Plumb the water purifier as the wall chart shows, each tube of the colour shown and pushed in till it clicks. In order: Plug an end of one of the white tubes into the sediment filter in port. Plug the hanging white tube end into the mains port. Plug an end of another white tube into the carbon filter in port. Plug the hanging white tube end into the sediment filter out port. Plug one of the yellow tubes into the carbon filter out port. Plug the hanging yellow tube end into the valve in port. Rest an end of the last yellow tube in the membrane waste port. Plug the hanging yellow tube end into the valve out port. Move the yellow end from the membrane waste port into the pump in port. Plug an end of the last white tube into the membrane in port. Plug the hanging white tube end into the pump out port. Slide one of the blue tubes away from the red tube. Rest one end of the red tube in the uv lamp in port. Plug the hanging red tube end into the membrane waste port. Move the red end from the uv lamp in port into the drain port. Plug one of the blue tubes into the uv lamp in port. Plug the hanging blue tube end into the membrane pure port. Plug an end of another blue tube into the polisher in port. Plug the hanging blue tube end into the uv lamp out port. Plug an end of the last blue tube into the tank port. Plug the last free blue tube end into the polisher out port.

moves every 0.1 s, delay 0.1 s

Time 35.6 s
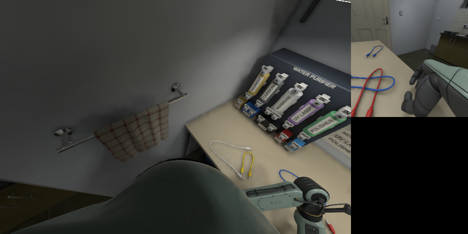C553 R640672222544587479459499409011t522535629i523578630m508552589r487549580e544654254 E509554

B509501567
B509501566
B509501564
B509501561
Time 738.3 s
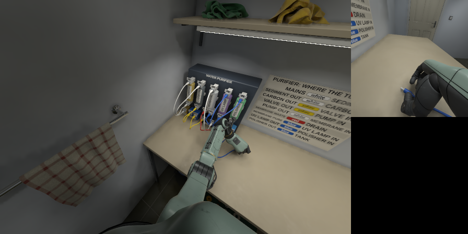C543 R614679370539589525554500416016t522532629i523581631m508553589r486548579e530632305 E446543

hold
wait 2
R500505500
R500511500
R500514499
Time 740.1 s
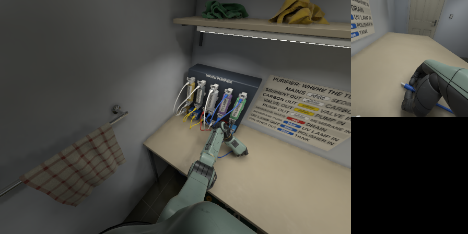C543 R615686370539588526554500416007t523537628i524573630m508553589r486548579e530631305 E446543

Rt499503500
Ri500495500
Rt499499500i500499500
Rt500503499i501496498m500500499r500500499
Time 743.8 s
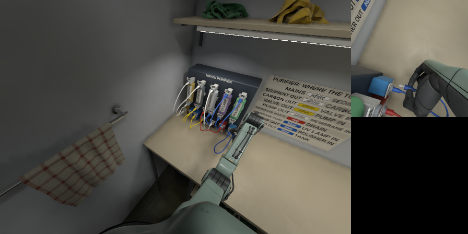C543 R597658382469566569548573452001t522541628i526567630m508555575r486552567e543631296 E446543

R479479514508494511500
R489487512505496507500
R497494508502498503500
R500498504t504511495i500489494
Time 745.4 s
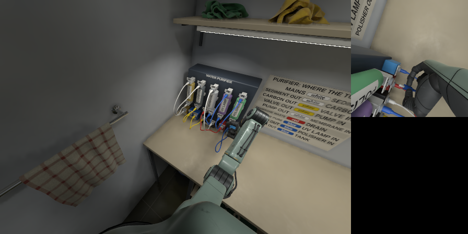C543 R589649388455553572540584463000t523541629i532566631m508555575r486552567e546627297 E446543

Ri494489493
Rt504508495i493492495
Rt504505497i496495497
Rt503506497i501495497
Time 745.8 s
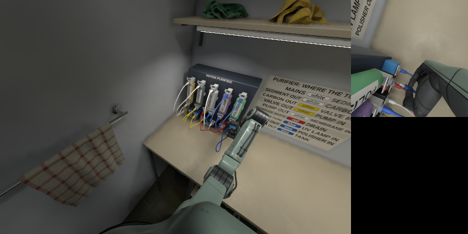C543 R589649388455553572540584463001t523541628i525567631m508555575r486552567e546627297 E446543

Rt502508497i501494497
Rt502509496i501492496
Rt502510496
R500500501499499501500t502511495i502490494
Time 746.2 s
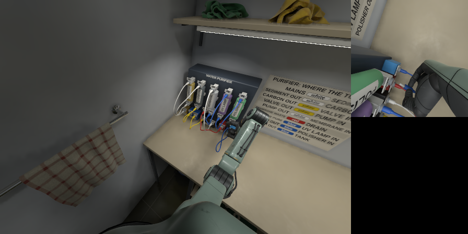C543 R589649388455553572540584463001t523541628i525567631m508555575r486552567e546627297 E446543

R503500504497496503500t502512494i502489493
R507499507495494504500t502513494i502488493
R509499508495494504500
R508499508496495503500
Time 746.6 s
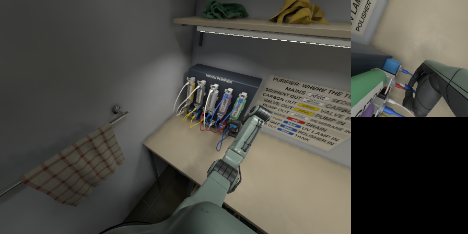C543 R590649390448555566539584461000t523542628i524567631m508555575r486552567e549621300 E446543

R505499506
R503499504
Rt502510495i502490494
Rt503512494i502488493
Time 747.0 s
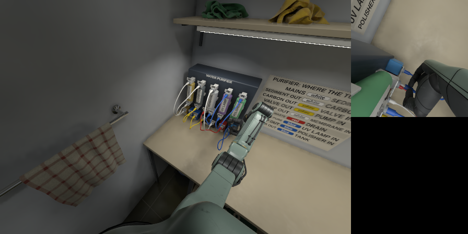C543 R592649392445555563538583461000t522542628i524567631m508555575r486552567e553613304 E446543

Rt503511495i502490494
Rt503512494i503488493
hold
hold
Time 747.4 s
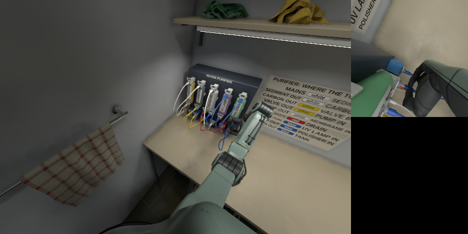C543 R592649392445555563539583460000t523542628i526567631m508555575r486552567e552613304 E446543

hold
hold
hold
R501497502500501500500
R502497503500502500500
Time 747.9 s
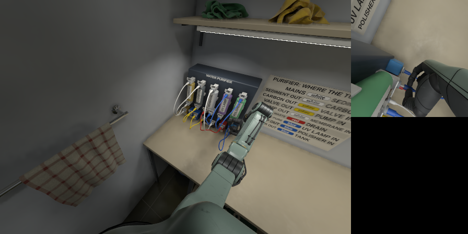C543 R592649392445555563538583460000t524542628i528567631m508555575r486552567e552613304 E446543

R503499503
R504500504
R504499504
R504498505
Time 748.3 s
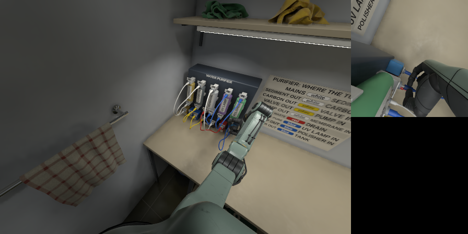C543 R593649393446555563538583459000t522542628i528567631m508555575r486552567e553612305 E446543

hold
hold
hold
hold
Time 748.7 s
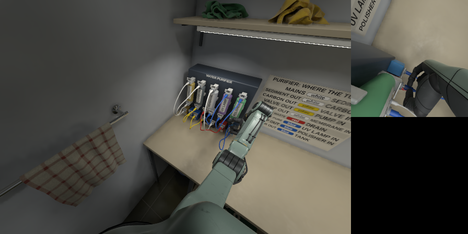C543 R594649394446555563538583459000t522542628i528567631m508555575r486552567e553611305 E446543

Rt505512494i499487493
hold
hold
Ri503488493
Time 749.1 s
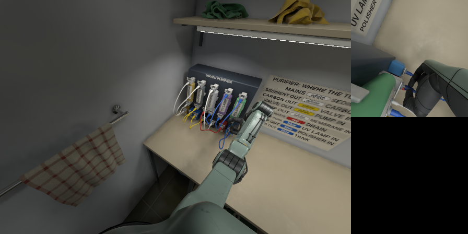C543 R594649394446555564538583460000t522542628i524567631m508555575r486552567e553610305 E446543

hold
Rt505516492i503485491m500499501
Rt505524486i502477484r500499501
Rt506527482i505475481
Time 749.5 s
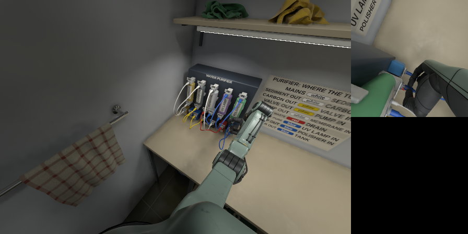C543 R594649394446555564538583460000t522542628i525567631m508554576r486552567e553611305 E446543

R501501501t506529482i506474481
R501501501500501500500r500501500
R502501501503502498500
R503501502505502497500
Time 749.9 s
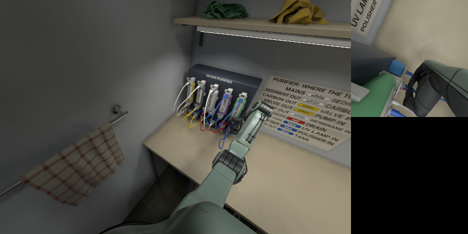C543 R594649395448555565539584461000t522542629i525567631m508554576r486552568e552613305 E446543

R505499505503502498500
R507497509
R509497513i506473480
R510497516t506527482i507472479r500500499
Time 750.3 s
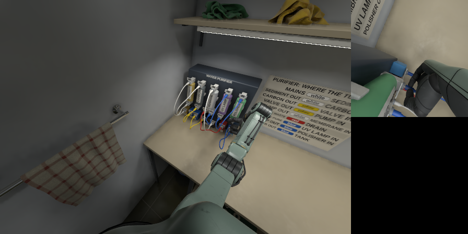C543 R595649396450554568540584462000t521543629i524568632m508554576r486552568e553614305 E446543

R506494513
R504493512501500499500
R504493512
hold
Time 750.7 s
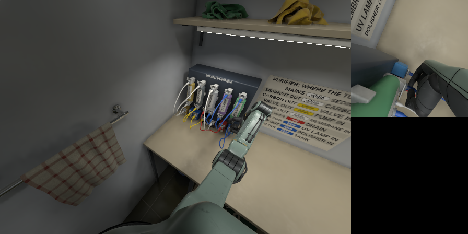C543 R596649398450554567539584462000t517544628i524568632m508554576r486552567e553611306 E446543

hold
R502495507
R501497503
R499500499
R498501496
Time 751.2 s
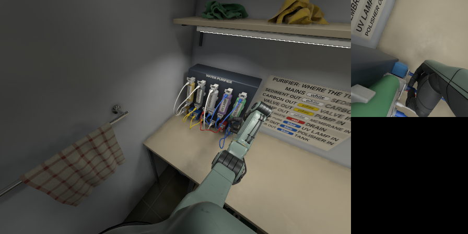C543 R596649397450554568539584462000t517544628i524568632m508554576r486552567e552612305 E446543

R498502496
Rt507524484i506474481m500501499
Rt507527482i507473479
hold
hold
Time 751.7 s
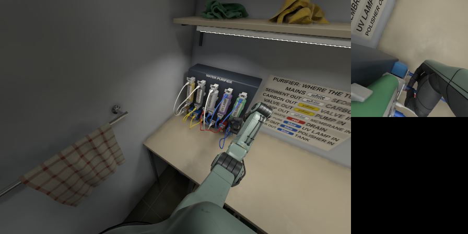C543 R595649396450554568540584463000t519543628i524567632m508555575r486552567e552614304 E446543

hold
hold
hold
R500499499500500500500
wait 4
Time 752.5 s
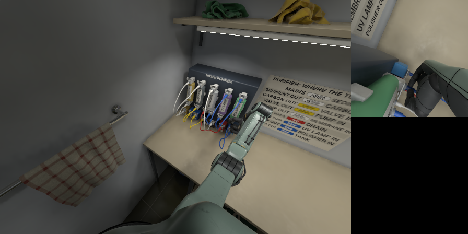C543 R595649396450554568540584463000t519543628i524567632m508555575r486552567e552613304 E446543

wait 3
R500500499t505520488i505479486
R499500498t501506497i501493497
R498501497t500499500i500500501
Ri500501500
hold
Rt500500499i500501499
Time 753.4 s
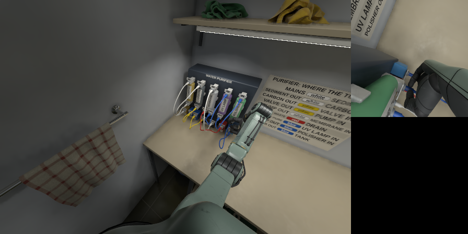C543 R595649396450554568540584463002t519541629i524569632m508555575r486552567e552614304 E446543

Rt500497499i500503499
Rt501494500i499509499m500499505r500498504
Rt502490502i499511499m500498509r500498506
Rt503489502i499510499m500498509r500499506
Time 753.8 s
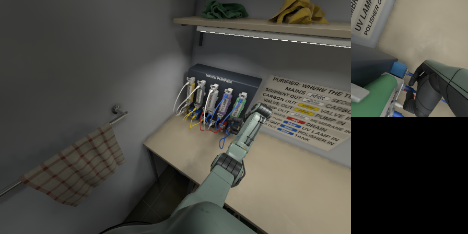C543 R595649396450554568540584463009t520536628i524575631m508554578r486551569e552614304 E446543

Rt502490501i499509499m500499508r500499507
Rt500491500i498509500m500500505r500499506
Rt497491506i498509504m500500504r500499505
Rt496491511i497509509
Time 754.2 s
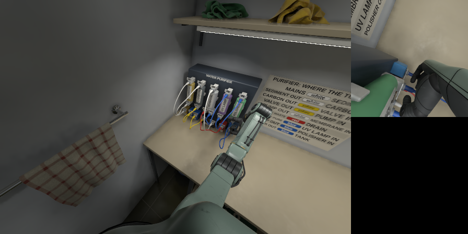C543 R595649396450554568540584463028t522523630i522587631m508552588r487549578e552614304 E446543

Rt498495508i498507508
Rt498498502
hold
hold
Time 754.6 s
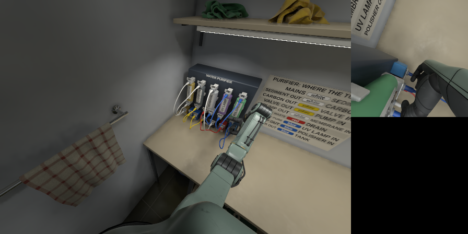C543 R595649396450554568540584463038t518517639i520596640m508552590r487549579e552614304 E446543

Rt502500500
hold
R500499499
R502497497
R504495493
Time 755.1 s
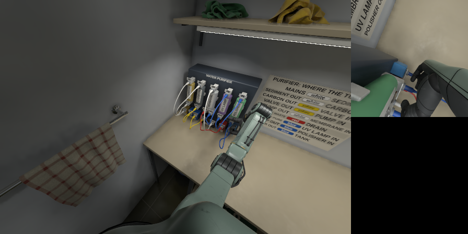C543 R595649395450554568540584463038t520517639i520596640m508552590r487549579e552614304 E446543

R507492485502500500500
R507490476505501499500
R504490470507502498500
R501491468509502498500
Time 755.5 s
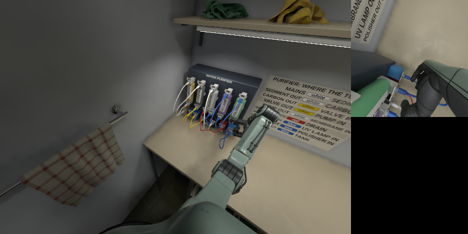C543 R598645387452551571541585467038t520517639i520596640m508552590r487549579e552619299 E446543

R499492468510501497500
R498492465510501497500
R497492463511502497500
R497493468510502497500
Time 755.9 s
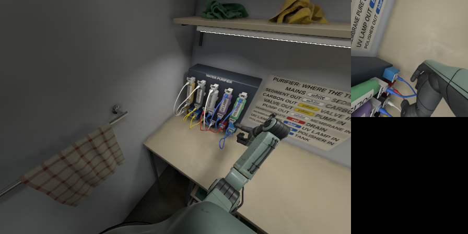C543 R598641373457543579545587478038t520517639i520596640m508552590r487549579e549633286 E446543

R497495477507501498500
R498498488504500500500
hold
R500500500501500500500
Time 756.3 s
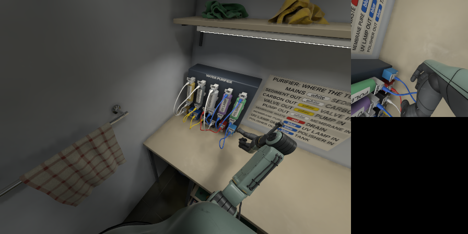C543 R597639365459536584546587485038t520517639i520596640m508552590r487549579e545642277 E446543

hold
hold
hold
hold
hold
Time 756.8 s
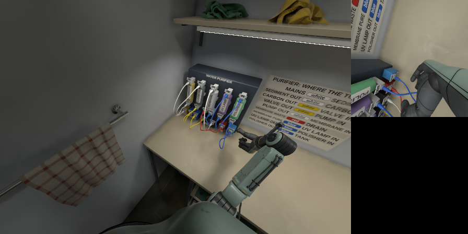C543 R597639365459535584547587486038t520517639i520596640m508552590r487549579e545642277 E446543

hold
hold
hold
hold
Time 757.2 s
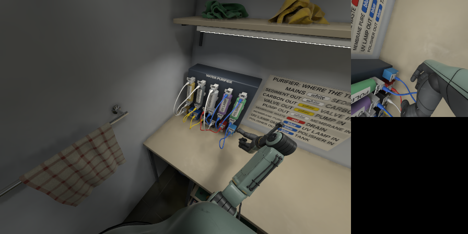C543 R597639365459535584547587486038t520517639i520596640m508552590r487549579e545642277 E446543

hold
hold
hold
hold
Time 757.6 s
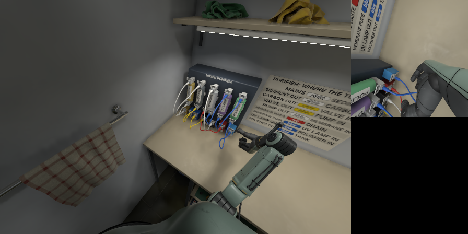C543 R597639365459536584547587486038t520517639i520596640m508552590r487549579e545642277 E446543

done
